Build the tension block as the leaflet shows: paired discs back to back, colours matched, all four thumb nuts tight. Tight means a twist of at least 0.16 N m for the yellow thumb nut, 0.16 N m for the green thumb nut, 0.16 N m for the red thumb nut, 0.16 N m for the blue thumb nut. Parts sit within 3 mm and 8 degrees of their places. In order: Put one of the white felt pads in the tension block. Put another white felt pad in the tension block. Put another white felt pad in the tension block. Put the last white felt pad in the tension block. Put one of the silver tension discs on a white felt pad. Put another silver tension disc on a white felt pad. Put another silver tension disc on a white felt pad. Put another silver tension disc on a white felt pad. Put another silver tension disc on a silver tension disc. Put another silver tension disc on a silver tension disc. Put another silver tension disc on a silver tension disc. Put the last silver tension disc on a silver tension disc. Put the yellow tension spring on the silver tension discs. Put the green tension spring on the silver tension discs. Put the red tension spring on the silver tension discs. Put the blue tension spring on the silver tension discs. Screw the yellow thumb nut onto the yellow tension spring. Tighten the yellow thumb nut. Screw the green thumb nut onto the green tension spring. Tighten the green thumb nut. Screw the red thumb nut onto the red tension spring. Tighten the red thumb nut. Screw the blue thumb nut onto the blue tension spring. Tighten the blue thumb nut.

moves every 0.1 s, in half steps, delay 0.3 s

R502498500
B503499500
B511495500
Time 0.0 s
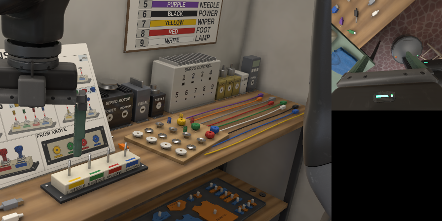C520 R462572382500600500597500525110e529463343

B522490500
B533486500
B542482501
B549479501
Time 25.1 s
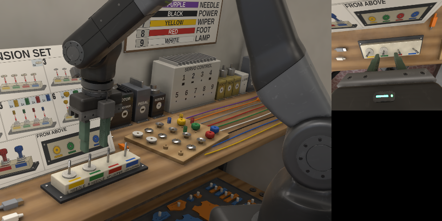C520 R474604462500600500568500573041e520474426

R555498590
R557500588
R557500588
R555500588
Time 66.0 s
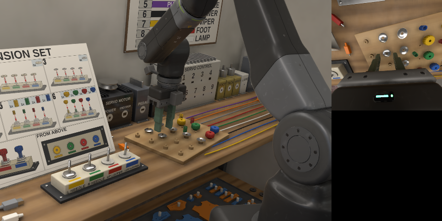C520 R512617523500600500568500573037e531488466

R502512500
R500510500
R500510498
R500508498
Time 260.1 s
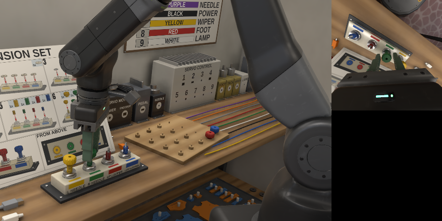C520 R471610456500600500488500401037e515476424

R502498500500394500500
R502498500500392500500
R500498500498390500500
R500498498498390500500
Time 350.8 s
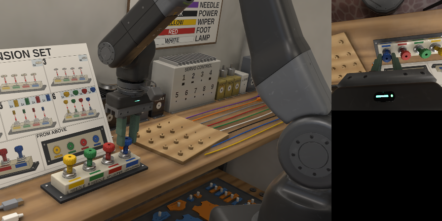C520 R489609476500600500431500428027e524475435

R502500500500602500500
R502500500500602498500
R502500500500602498500
R504500501500602498500
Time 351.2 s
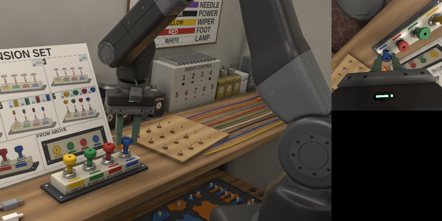C520 R489609476500600500400500501027e524475436

R504500501500602498500
R504500501500602498500
R504500499500602498500
R504500499500602498500
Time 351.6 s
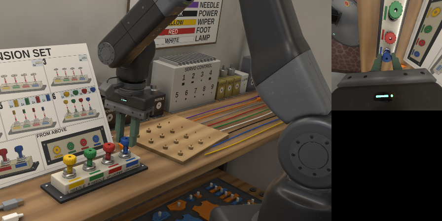C520 R489609476499600500423500564027e524475435

R504500499498602498500
R504500499498602500500
R504500499498602500500
R504500499498604500500
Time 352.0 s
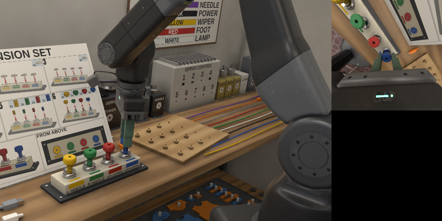C520 R489609476500600501500499600027e524475435

R505500497498604500500
R505500497498602500500
R505500497498602500500
R505500497498602500500
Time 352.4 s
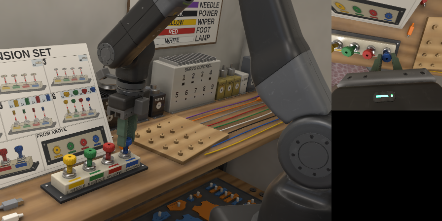C520 R489609477500600501571500570027e524475435

R505500497500602500500
R505500497500602500500
R503500496500602500500
R503500496500602500500
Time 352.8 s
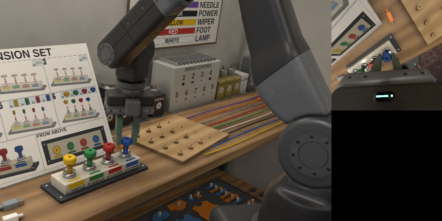C520 R489609477500600500600500510027e524475435

R503500496500604500500
R503500496500604500500
R503500496500602500500
R502500498500602500500
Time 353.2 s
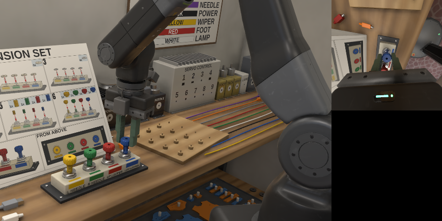C520 R489609477500600500577500436027e524475436

R502500498500602500500
R500500498500602500500
R500500498500596500500
R500500498500560500500
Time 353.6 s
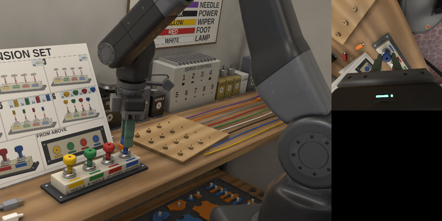C520 R489609476500600500510500401027e524475436

R502500498500520500510
hold
hold
hold
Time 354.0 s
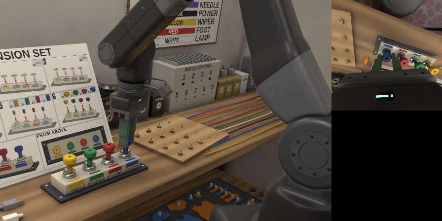C520 R489609476500600500465500406027e524475436

hold
hold
R500498500500492500500
R500498500500454500500
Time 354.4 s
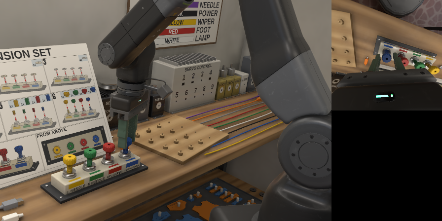C520 R489609476500600500465500406037e524475436

R502500498500412500500
R502500498500394502500
R502498500500390502500
R502498500500390500500
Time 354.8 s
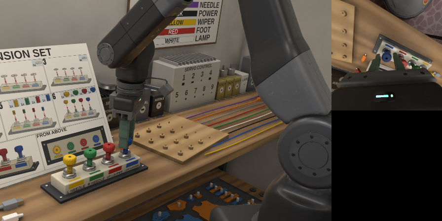C520 R489609476501600500499500400037e523475436

R502498498500392500500
R502498498500392500500
R502498500500390500500
R502500500500390502500
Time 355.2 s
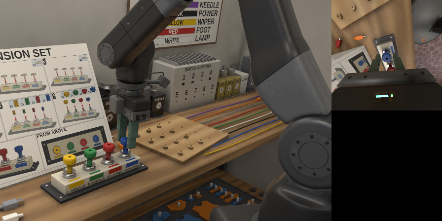C520 R489609476500600500573500432037e524475436

R502500498500390502500
R502498498500390500500
R502498498500390500500
R502498500500392500500
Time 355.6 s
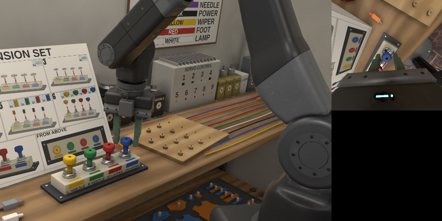C520 R489609476500600500600500509037e524475436

R502498500500392500500
R502498498500390500500
R502500498500390500500
R502500500500390500500
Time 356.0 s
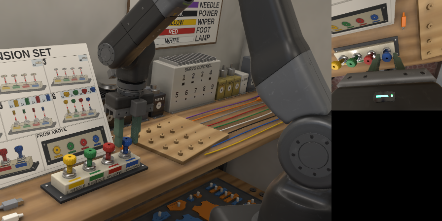C520 R489609476500600500551500586037e524475436

R502498500500390500500
R502498498500392500500
R502498498500392500500
R502498500500390502500
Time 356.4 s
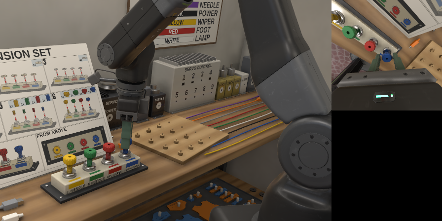C520 R489609476500600500470500595037e524475436

R502498500500390502500
R502500498500390500500
R502500498500390500500
R502498500500392500500
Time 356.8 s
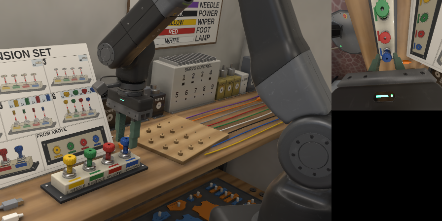C520 R489609476500600500414500551037e524475436

R502498500500392502500
R502498498500390502500
R502498498500398500500
R502498498500436500500
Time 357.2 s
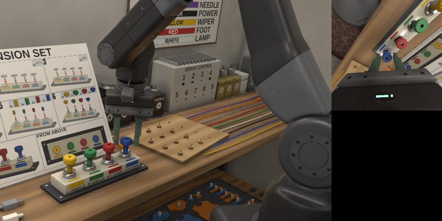C520 R489609476500600500404500471037e524475436

hold
hold
R502498500500500500476
hold
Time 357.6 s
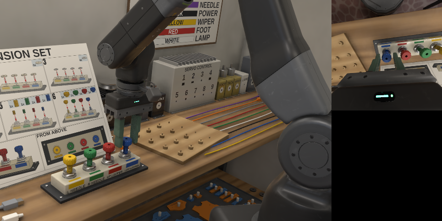C520 R489609476500600500430500429037e524475436

hold
R502500498
hold
hold
hold
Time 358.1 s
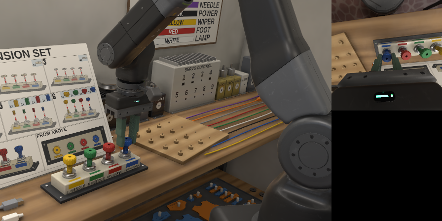C520 R489609476500600500430500429026e524475436

hold
R502500498500546502500
R502500498500594502500
R502500498500610500500
R502500498502610500500
R502500498502608500500
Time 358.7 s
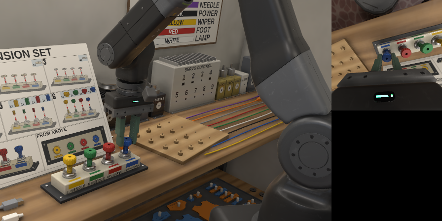C520 R489609476500600500410500457026e524475436

R502500498500608500500
R502500498500610500500
R504500499500610500500
R504500499500610500500
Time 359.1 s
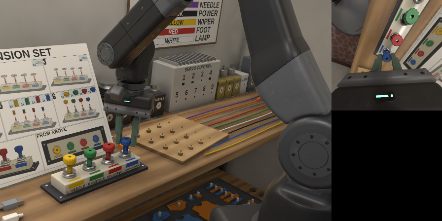C520 R489609476500600500412500547026e524475436

R504500499500610500500
R504500499500608500500
R504500499500608498500
R504500499500610498500
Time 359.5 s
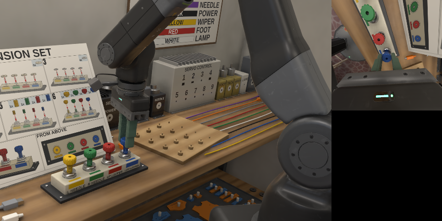C520 R489609476500600500476500597026e524475436

R504500499500610498500
R504500499500610498500
R504500499500610498500
R504500499500608498500
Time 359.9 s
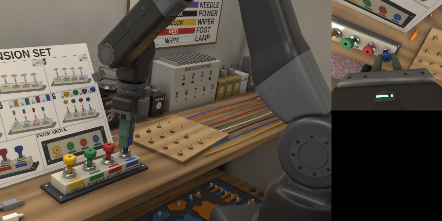C520 R489609476500600500547500588026e524475436

R505500497500608498500
R505500497500610498500
R503500496498610500500
R503500496498610500500
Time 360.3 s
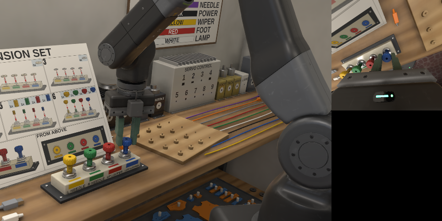C520 R489609477500600500599500514026e524475436

R502500498498610500500
R502500498498608500500
R502500498498608500500
R502500498498610500500
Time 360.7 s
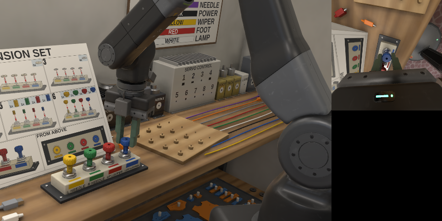C520 R489609477500600501583501444026e524475436

R502500498498610500500
R502500498498610500500
R502500498500602500500
R502500498500562500500
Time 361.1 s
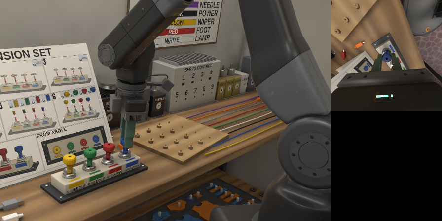C520 R489609476500600500504500400026e524475436

R502500498500522500511
hold
hold
hold
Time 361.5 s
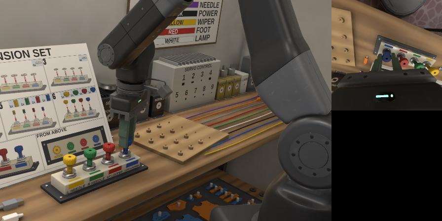C520 R489609476500600500466500406026e523475436

R502500500500492500500
R502498500500454502500
R502498498500412502500
R502498498500394500500
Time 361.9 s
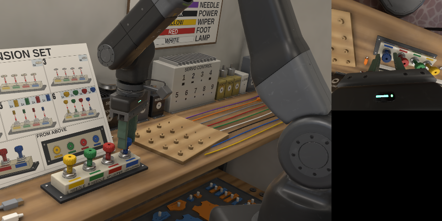C520 R489610476501600500468500405037e523475436

R502498498500390500500
R502498500500390500500
R502498500500390500500
R502500498500390500500
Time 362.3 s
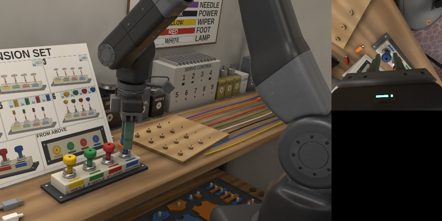C520 R489610476500600500540500409037e524475436

R502500498500392500500
R502498500500392500500
R502498500500390500500
R502498498500390500500
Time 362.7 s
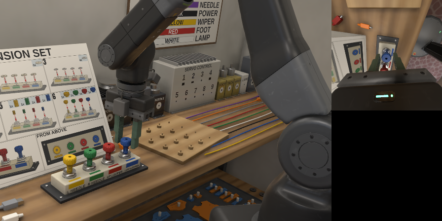C520 R489610476500600500595500469037e523475436

R502498498500390500500
R502500498500390500500
R502500500500392500500
R502498500500392500500
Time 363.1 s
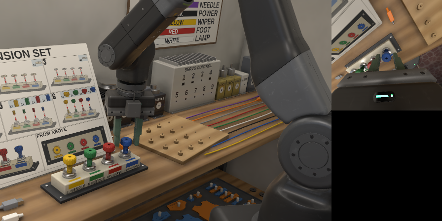C520 R489610476500600500587500550037e524475436

R502498498500390500500
R502498498500390500500
R502498500500390500500
R502498500500390500500
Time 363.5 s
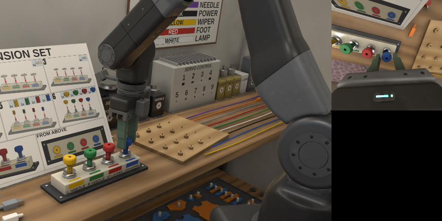C520 R489610476500600500521500598037e524475436

R502500498500390500500
R502500498500392500500
R502498500500392500500
R502498500500390500500
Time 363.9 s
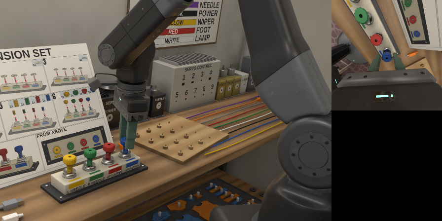C520 R489610476500600500433500574037e523475436

R502498498500390500500
R500498498500390502500
R500498500500390502500
R502500500500392500500
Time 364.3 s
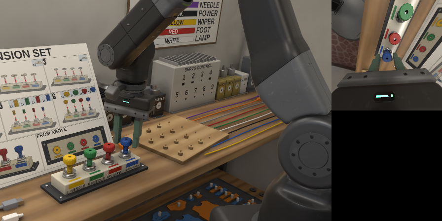C520 R489610476500600500400500500037e523475436

R502500498500398500500
R502498498500436500500
hold
hold
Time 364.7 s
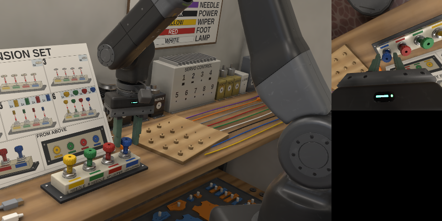C520 R489610476500600500424500435037e523475436

R502498500500500502476
hold
hold
R502500498
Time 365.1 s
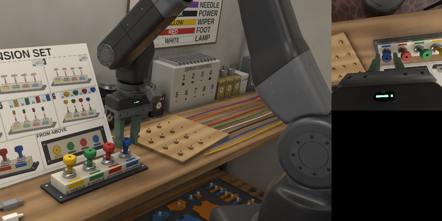C520 R489610476500600500431500428037e523475436

hold
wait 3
R502500498500546500500
R502500498500592500500
R502500498500606500500
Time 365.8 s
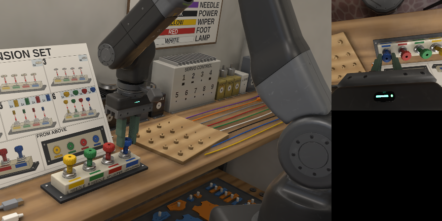C520 R489610476500600500431500428026e524475436

R502500498500606498500
R502500498500606498500
R502500498500606500500
R504500499500606500500
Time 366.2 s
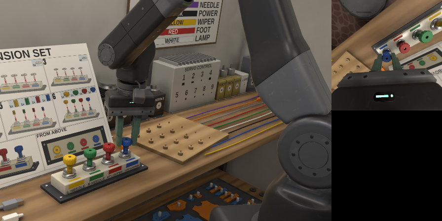C520 R489610476500600500401500484027e524475436

R504500499500608500500
R504500499500608500500
R504500499500606500500
R504500499500606500500
